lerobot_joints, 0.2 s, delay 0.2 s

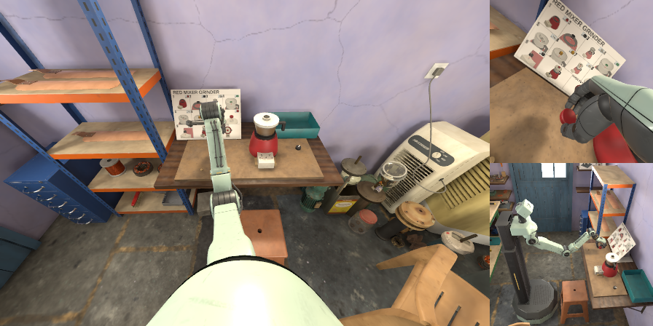R joints -12 48 87 -7 -96 8, 793 145 136, 2 0 -100, 100 2 2, 32, tips 19 29 149, 31 81 150, 8 80 150, -14 50 70. Torso joints 464. Base. Head 0 46. Camera 111 0 665, 69 0 -72, 0 -100 0
{"j1.pos": -11.9, "j2.pos": 47.7, "j3.pos": 86.5, "j4.pos": -6.7, "j5.pos": -96.4, "j6.pos": 7.9, "grip.pos": 28, "thumb_x.pos": 19.4, "thumb_y.pos": 29.4, "thumb_z.pos": 148.5, "index_x.pos": 31.4, "index_y.pos": 80.5, "index_z.pos": 150.2, "middle_x.pos": 7.7, "middle_y.pos": 80.0, "middle_z.pos": 149.7, "ring_x.pos": -13.5, "ring_y.pos": 49.7, "ring_z.pos": 69.9, "t1.pos": 463.6, "forward.pos": 0.0, "left.pos": 0.0, "turn_left.pos": 0.0, "pan.pos": -0.1, "tilt.pos": 46.0}

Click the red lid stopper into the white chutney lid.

{"j1.pos": -4.6, "j2.pos": 55.5, "j3.pos": 84.7, "j4.pos": -3.5, "j5.pos": -102.5, "j6.pos": 4.1, "grip.pos": 15, "thumb_x.pos": 21.1, "thumb_y.pos": 45.3, "thumb_z.pos": 144.9, "index_x.pos": 30.2, "index_y.pos": 71.8, "index_z.pos": 148.2, "middle_x.pos": 7.4, "middle_y.pos": 73.4, "middle_z.pos": 147.6, "ring_x.pos": -13.5, "ring_y.pos": 50.5, "ring_z.pos": 67.9, "t1.pos": 463.6, "forward.pos": 0.0, "left.pos": 0.0, "turn_left.pos": 0.0, "pan.pos": -0.2, "tilt.pos": 46.0}
